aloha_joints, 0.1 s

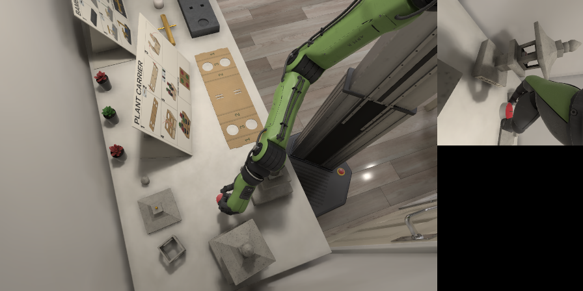R joints -3 25 92 -48 -17, 483 -396 114, 10 -58 -81, 96 26 -7, 20, tips 15 22 124, 16 69 125, 7 44 63, -10 42 56. Torso joints 937. Base. Camera 639 -375 931, -36 -11 -93, -37 93 3
[-0.052, 0.438, 1.605, -0.838, -0.304, 0.21, 0.015, 0.022, 0.124, 0.016, 0.069, 0.125, 0.007, 0.044, 0.063, -0.010, 0.042, 0.056, 0.937, 0.000, 0.000, 0.000]

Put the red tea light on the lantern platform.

[-0.192, 0.465, 1.829, -0.915, -0.299, 0.05, 0.016, 0.034, 0.122, 0.016, 0.058, 0.123, 0.007, 0.044, 0.063, -0.010, 0.041, 0.057, 0.937, 0.000, 0.000, 0.000]
